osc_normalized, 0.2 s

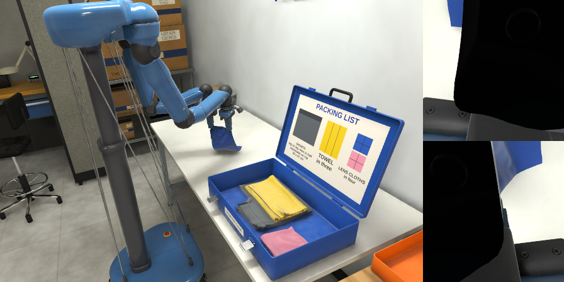R 515 16 191, 9 7 -99, 76 64 11, 2. L 440 102 192, 9 7 -99, -76 -64 -12, 2. Base. Camera -114 -1378 850, 31 85 -43, 92 -38 -7

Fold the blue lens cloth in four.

[0.094, 0.076, 0.154, 0.098, -0.121, 0.000, 0.94, 0.097, 0.079, 0.155, 0.098, -0.126, -0.002, 0.93, 0.000, 0.000, 0.000]
